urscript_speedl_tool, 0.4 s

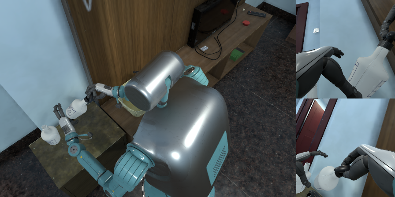R -301 958 680, -77 63 -13, -62 -68 40, 12, tips 0 33 122, 19 55 124, 5 65 125. L -428 1025 620, -20 37 91, 54 81 -21, 96, tips 15 24 117, 21 -116 118, 4 -117 119. Base. Camera 1225, 1 82 58, 100 -1 0

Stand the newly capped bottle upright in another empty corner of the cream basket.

speedl(in_tool([-0.070, -0.001, -0.131, 0.58, -0.12, -0.38]), a=5) # right
rq_move(253) # right
set_thumb([0.000, 0.000, 0.000]) # right
set_index([0.000, 0.000, 0.000]) # right
set_middle([0.000, 0.000, 0.000]) # right
speedl(in_tool([0.027, -0.031, -0.071, 0.00, 0.00, 0.00]), a=5) # left
rq_move(0) # left
set_thumb([0.000, 0.000, 0.000]) # left
set_index([0.000, 0.000, 0.000]) # left
set_middle([0.000, 0.000, 0.000]) # left
set_base([0.000, 0.000, 0.000])
